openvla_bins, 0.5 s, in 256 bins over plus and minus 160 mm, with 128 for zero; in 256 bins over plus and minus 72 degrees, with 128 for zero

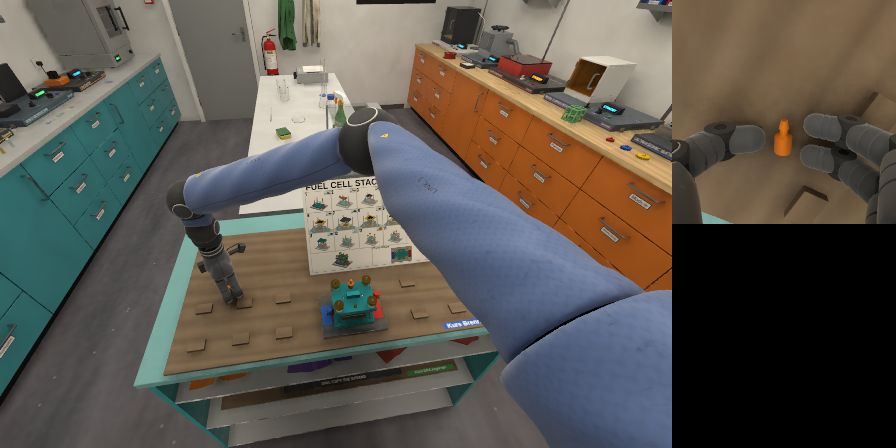R -333 204 887, 0 73 68, 56 56 -61, 31, tips 0 -28 158, 15 26 160, -15 26 160. Base. Head -4 42. Camera 758, 0 -74 -67

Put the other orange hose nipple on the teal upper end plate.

128 128 128 128 128 128 34 128 132 128 128 122 128 128 123 128 128 128 128 128 128
